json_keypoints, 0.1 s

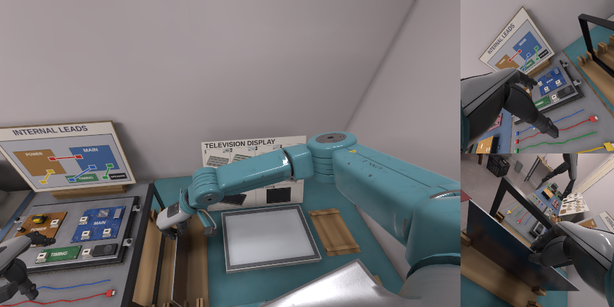R 366 37 196, 0 0 -100, 24 97 0, 0, tips 16 40 124, 25 52 126, 6 53 125. L 375 347 246, 0 0 -100, -100 0 0, 96, tips 15 12 123, 21 -106 124, 4 -106 125. Base. Head -20 45. Camera 97 -28 751, 67 -25 -70, -35 -94 0
{"right": {"points": [365.8, 37.0, 315.9, 363.1, 27.4, 195.9, 368.0, 46.8, 195.9], "thumb": [15.5, 40.4, 124.5], "index": [25.1, 52.3, 126.1], "middle": [6.4, 52.9, 125.1]}, "left": {"points": [375.0, 347.0, 366.0, 317.0, 347.0, 246.1, 433.0, 347.0, 246.0], "thumb": [15.1, 11.9, 123.1], "index": [21.2, -105.6, 124.3], "middle": [4.1, -106.2, 125.3]}, "base": [0.0, 0.0, 0.000], "head": [-0.352, 0.781]}

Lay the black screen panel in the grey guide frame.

{"right": {"points": [366.0, 37.4, 339.2, 363.6, 28.0, 219.2, 368.4, 47.4, 219.2], "thumb": [18.4, 66.6, 112.4], "index": [20.2, 37.7, 119.9], "middle": [5.3, 42.2, 119.6]}, "left": {"points": [374.9, 346.9, 366.3, 316.9, 346.9, 246.3, 432.9, 346.9, 246.3]}, "base": [-0.1, 0.0, 0.000]}
